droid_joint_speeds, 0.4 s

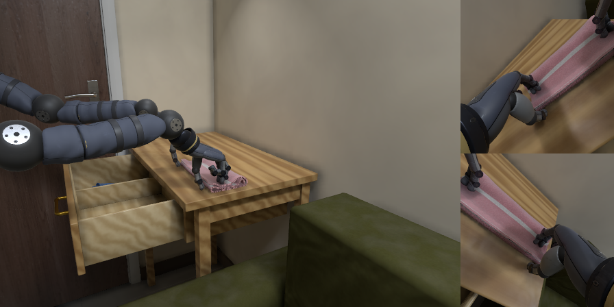R joints 55 16 -38 50 33 -51 10, 764 -196 821, 10 2 -99, 98 15 10, 46, tips 15 16 124, 24 77 125, 6 78 125, -10 40 66, -21 39 60. L joints 57 -7 -32 39 6 -53 25, 759 22 821, 10 -1 -99, -99 9 -10, 46, tips 15 -16 124, 24 -77 125, 6 -77 125, -10 -40 66, -21 -39 59. Torso joints 672. Base. Camera 469 -963 1144, 40 87 -28, 91 -42 0

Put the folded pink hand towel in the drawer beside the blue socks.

[0.01, -0.04, 0.00, -0.12, 0.02, 0.08, -0.05, 0.54, 0.000, 0.008, 0.000, 0.000, -0.005, 0.002, 0.000, -0.006, 0.001, 0.000, 0.000, 0.000, 0.000, 0.000, 0.000, 0.02, -0.03, 0.00, -0.13, 0.00, 0.09, 0.00, 0.54, 0.000, -0.006, 0.003, 0.000, 0.005, 0.001, 0.000, 0.004, 0.002, 0.000, 0.000, 0.000, 0.000, 0.000, 0.000, 0.000, 0.000, 0.000, 0.000]
